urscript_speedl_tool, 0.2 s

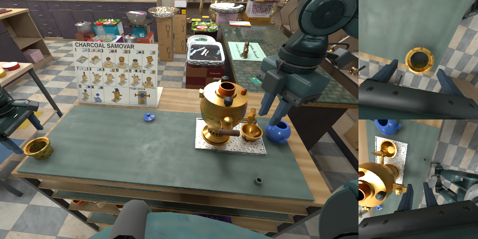R 210 259 281, 1 100 0, 33 -1 -94, 26. L -524 444 366, -2 100 0, -2 0 -100, 96. Base. Head -13 44. Camera 543, 0 70 72, 100 0 0

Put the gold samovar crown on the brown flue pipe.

speedl(in_tool([0.000, 0.000, 0.000, 0.00, 0.00, 0.00]), a=5) # right
rq_move(195) # right
speedl(in_tool([0.022, 0.009, 0.096, 0.00, 0.00, 0.00]), a=5) # left
rq_move(32) # left
set_base([0.000, 0.000, 0.00])
set_head([0.00, 0.00])
